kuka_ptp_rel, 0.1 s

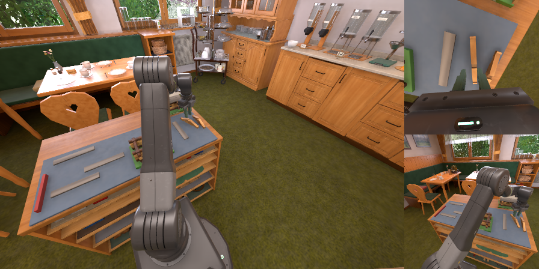R joints 29 53 55 0 72 -51, 588 -367 851, 0 0 -100, 37 -93 -1, 26. Torso joints 357. Base. Camera -98 -45 1402, 61 -38 -70, -53 -85 0

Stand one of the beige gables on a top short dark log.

PTP_REL {A1 0.12, A2 0.53, A3 0.13, A4 0.00, A5 -0.67, A6 -0.12}
